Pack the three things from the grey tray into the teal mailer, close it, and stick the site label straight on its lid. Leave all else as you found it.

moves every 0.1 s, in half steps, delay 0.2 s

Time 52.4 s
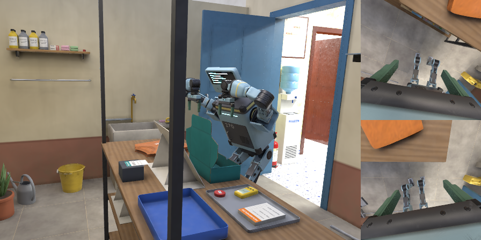C510 R532581781500600500444500583110e513545854 L586580724500600500444500583110e633543668

B507540487
B506540487
B506540488
B507539488
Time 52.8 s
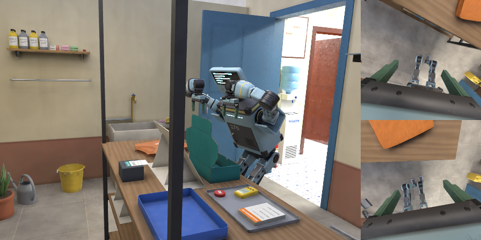C510 R538581770500600500447500585110e523545843 L590580712500600500446500584110e636543652

B507538488
B506538488
B506538488
B506537488
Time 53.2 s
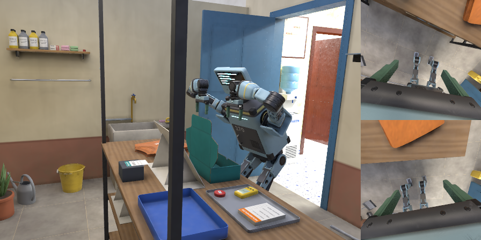C510 R545581756500600500451500587110e532545831 L594580696500600500450500587110e637543637

B506536489
B506536489
B506535489
B506535489
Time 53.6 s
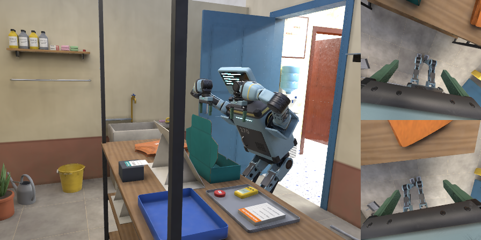C510 R550581745500600500454500589110e540545820 L598580682500600500453500588110e639543622

B506534490
B506532490
B505531490
B505531490
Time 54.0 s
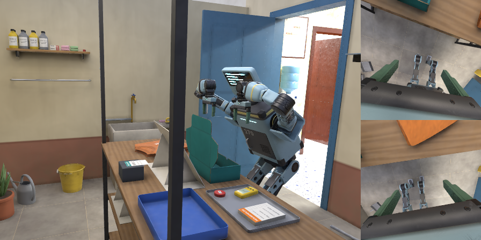C510 R555581734500600500457500590110e547545809 L600580670500600500456500590110e639543608

B505530491
B505529491
B505528491
B504527492
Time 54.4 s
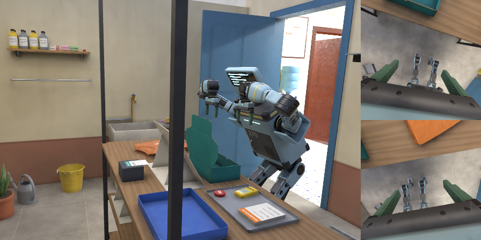C510 R558581725500600500459500591110e553545800 L602580660500600500458500591110e639543596

B504525492
B504524492
B504523493
B503522494
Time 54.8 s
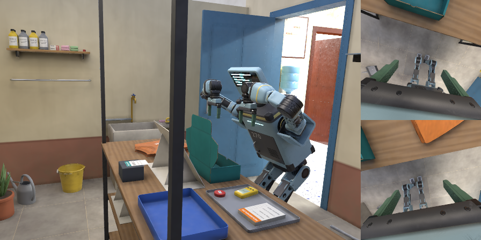C510 R561581717500600500461500592110e558545791 L603580651500600500461500592110e639543585

B503521494
B503519494
B503518494
B503517495
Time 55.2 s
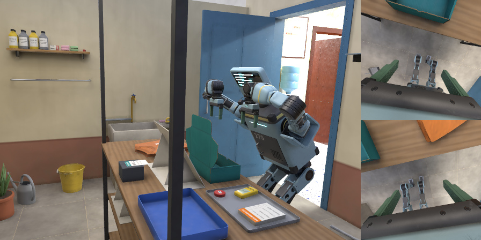C510 R563581710500600500463500593110e562545784 L604580643500600500462500593110e639543577

B503515495
B502513496
B502512496
B502511497
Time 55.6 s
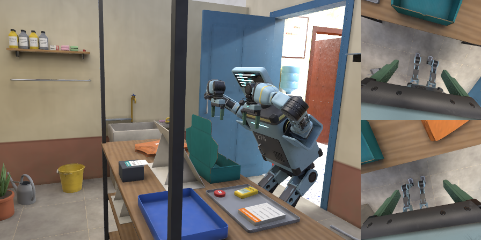C510 R565581705500600500464500593110e564545779 L605580637500600500464500593110e638543571

B501509497
B501507498
B501506498
B501505498
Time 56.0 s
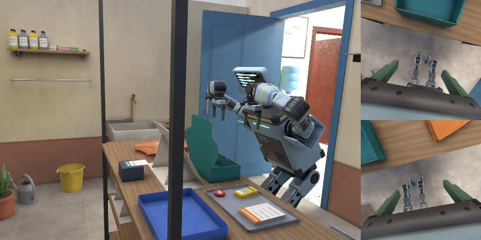C510 R566581702500600500465500594110e566545776 L605580634500600500465500594110e638543567

B501503499
hold
hold
hold
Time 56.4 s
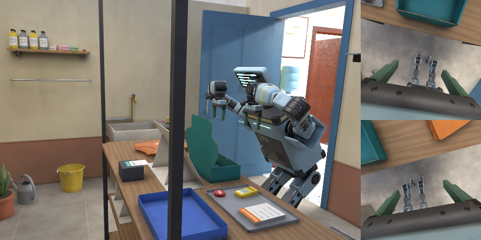C510 R566581701500600500465500594110e566545775 L605580633500600500465500594110e638543565

hold
hold
B500502500
B501507501
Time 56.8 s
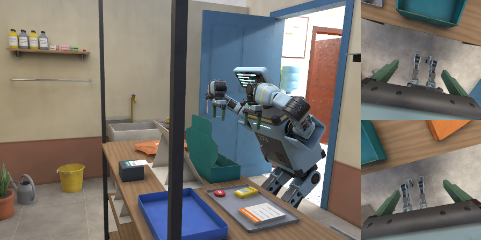C510 R566581701500600500465500594110e566545775 L605580633500600500465500594110e638543566

B502514501
B504521501
B505526502
B505530503
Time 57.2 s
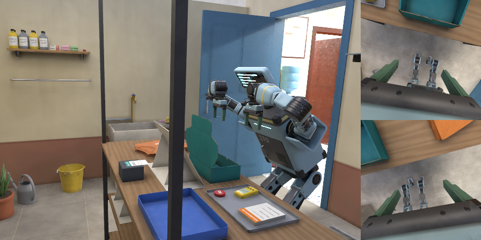C510 R567581694500600500465500594110e567545769 L607580626500600500465500593110e639543560

B505532503
B505532502
B505530502
B504527502
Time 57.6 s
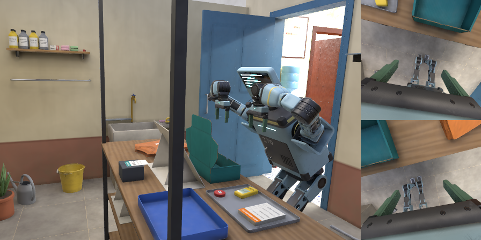C510 R570581680500600500464500593110e569545755 L610580613500600500464500593110e643543546

B503522502
B502515501
B501508500
hold
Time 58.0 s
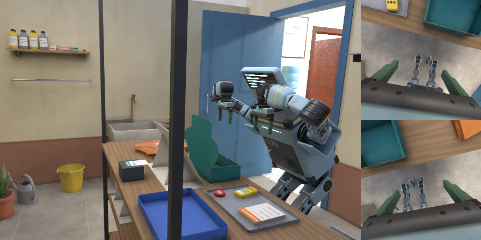C510 R572581669500600500464500593110e571545744 L612580602500600501463499593110e646543536

hold
hold
hold
hold
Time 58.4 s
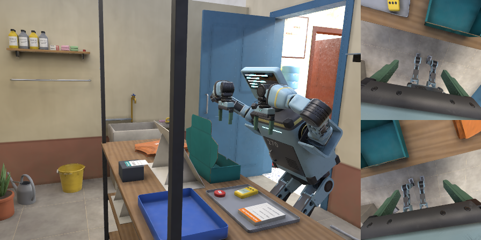C510 R572581670500600500464500593110e571545744 L612580603500600500463500593110e646543536

R469500513500524500460 L490516460
R440500528500546500460 L479532418500498500500
R427500531500554500460 L475540400
R427500531500554500460e507506520 L477540401500498500500e547546456
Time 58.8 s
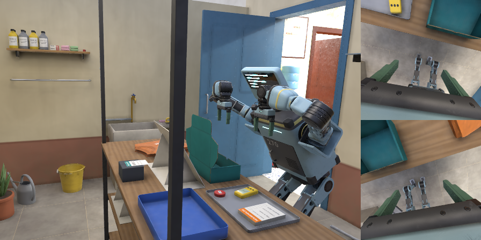C510 R566581673500600500481500598096e572546746 L610583594500600500463500593110e649549531

R429500532500554500468e507502516 L478538403e549540463
R431498533499554502500 L477536405e542540469
R428498534501554503500 L476538402499498502500e538542474
R427498531502554501500 L476540402e536534480
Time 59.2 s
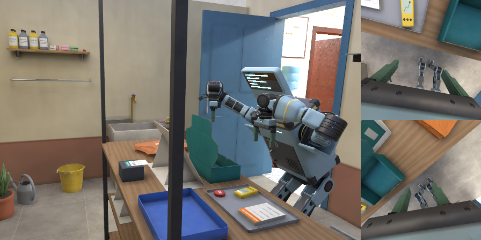C510 R548581681500600499528501596050e573548750 L604593569500600501462499592110e659559522

R430500530500554500500 L476538404498498499500
R434500530499550502500 L476536404
R460500519500530500500 L477538405498498499500
R487500506 L476538402499498502500
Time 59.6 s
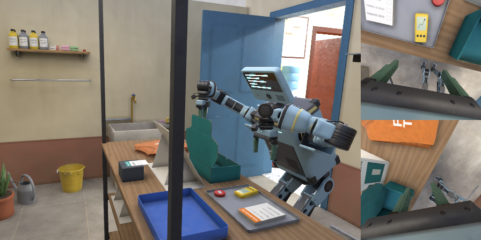C510 R535581687500600500559500581050e572549750 L600600550501600501461500592110e666566518

L476538402499498502500
L476538404e503514497
L475538406497498501500e498508499
L474538404
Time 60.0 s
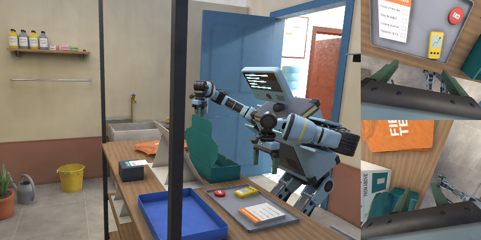C510 R533581688500600500563500578050e572549750 L594610526501600501459500591110e669571517

L476538404499498502500
L474536404499496502500
L473536405
L475536411
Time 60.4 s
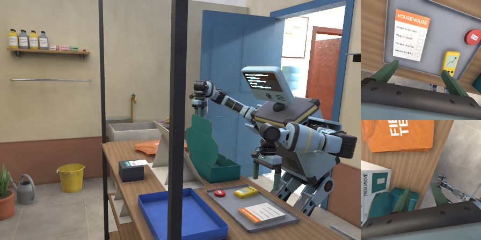C510 R533581688500600500562500578050e572549750 L589619505500600501457499590110e665574517

L483520446
L492506482
hold
hold
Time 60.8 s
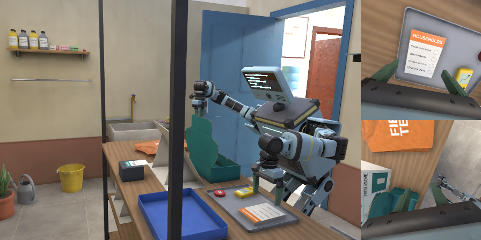C510 R533581688500600500562500578050e572549750 L587623495500600500457500590110e659576519

hold
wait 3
L497498501
hold
hold
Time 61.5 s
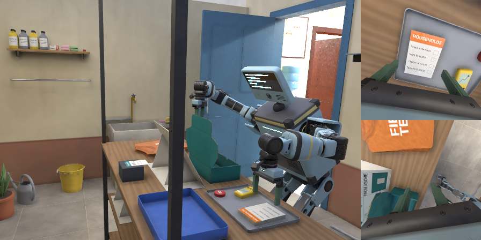C510 R533581688500600500562500578050e572549750 L586622495500600500457500590110e659575519

hold
L489538500
L482572502500502500500
L485568500
L494546500
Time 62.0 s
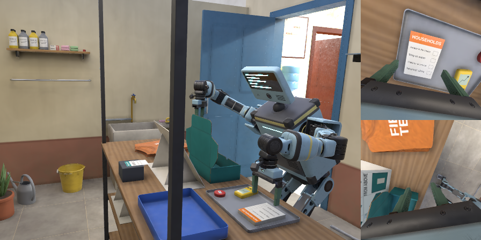C510 R533581688500600500562500578050e572549750 L584630495500600500458500591110e657579519

L500534500
L503528499
L501518498
hold
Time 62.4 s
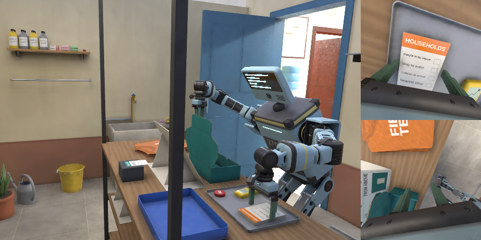C510 R533581688500600500562500578050e572549750 L584638495500600500458500591110e657582519

hold
hold
L500498500500500500460
L500500500500500500460
L500500500500500500460
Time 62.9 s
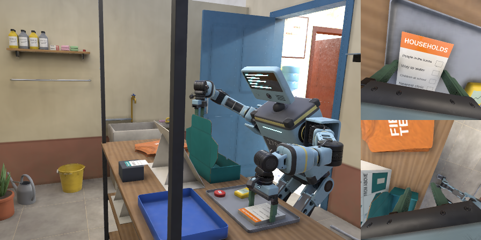C510 R533581688500600500562500578050e572549750 L584639495500600500458500591105e657582519

L500500500500500500490
L499476504500500500490
L497432512500500500490e500466500
L496418537500490500500
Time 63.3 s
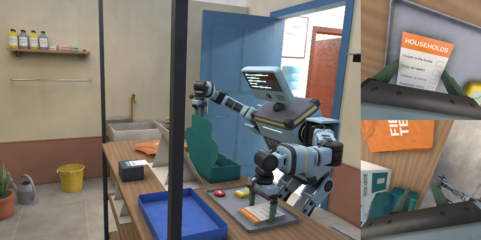C510 R533581688500600500562500578050e572549750 L584638495500600500458500591104e657582519

L495440573500472500500
L489468597500462500500
L488478607502460501500
L488480607503462499500
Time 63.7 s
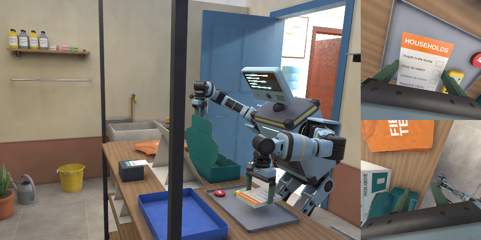C510 R533581688500600500562500578050e572549750 L582624512500600499439500579104e658576519

L489480608503462499500
L488482611500462500500e477484510
L487482609500462500500e471482514
L488482607502462501500e467482519
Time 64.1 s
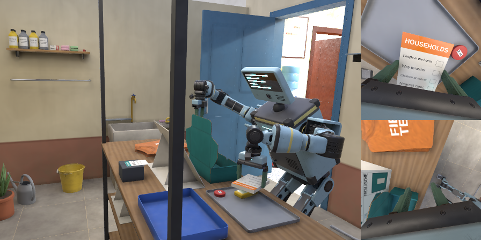C510 R533581688500600500562500578050e572548750 L579620536500600499419500559104e655574521

L488484607502462501500
L485484608500462500500
L477482607502460501500
L469488604502460501500
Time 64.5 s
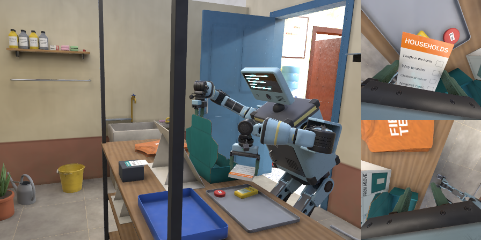C510 R533581688500600500562500578050e572549750 L576617557500600500407500536104e646570525

L462492601500460500500
L455496598500460500500e431482559
L447496595502462501500
L443498594502462501500
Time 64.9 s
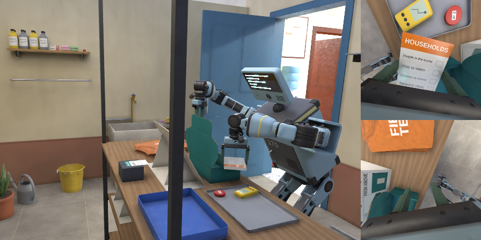C510 R533581688500600500562500578050e572549750 L567615582500600500400500502104e631567536

L443500594500462500500
L442498593499462502500
R500500500 L442498591499462502500
L457500569499470502500
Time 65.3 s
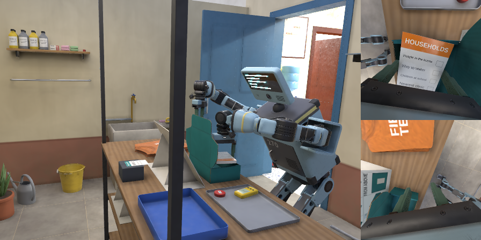C510 R533581688500600500562500578050e572549750 L555615600501600500403501476104e617566554

L480500533
hold
L500498496502500501500
hold
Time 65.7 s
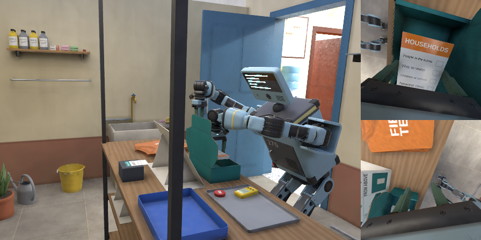C510 R533581688500600500562500578050e572549750 L550615609500600500407500464104e612566564

hold
L500538500
L500576500
L501590498e496536494
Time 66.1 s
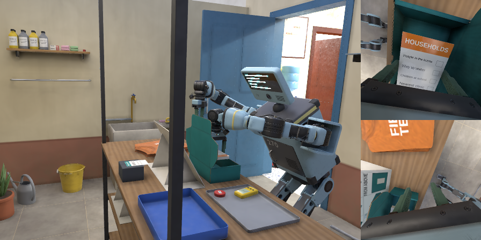C510 R533581688500600500562500578050e572549750 L550621609500600500407500464104e611567563

L501584498e498534495
L502566501
L502548501
L500522500
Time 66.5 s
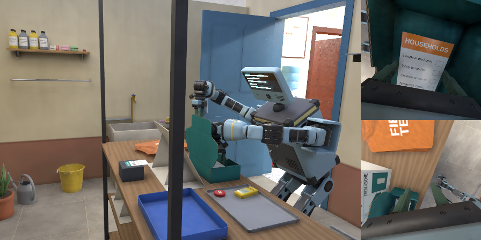C510 R533581688500600500562500578050e572549750 L550638609500600500407500463104e611576562

hold
hold
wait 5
L500500500500500500510
hold
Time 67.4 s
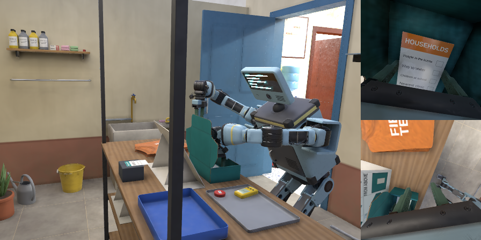C510 R533581688500600500562500578050e572549750 L550639609500600500407500463104e611577562

hold
hold
L502478501
L500434500
